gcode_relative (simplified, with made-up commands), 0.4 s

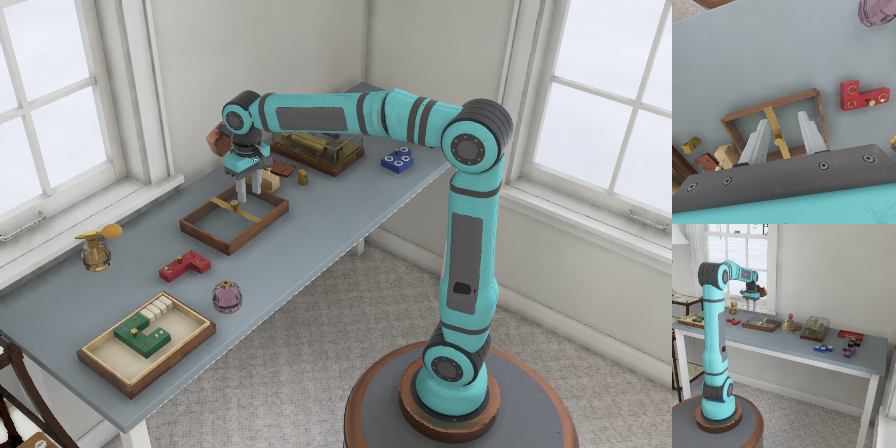R 529 339 917, 0 1 -100, -39 92 1, 40. Base. Camera -862 846 1956, 70 -38 -61, -46 -89 2

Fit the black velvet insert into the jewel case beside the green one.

G91 G1 X68.1 Y-110.1 Z-0.7 A-0.1 B-0.1 C-0.6 S39.8
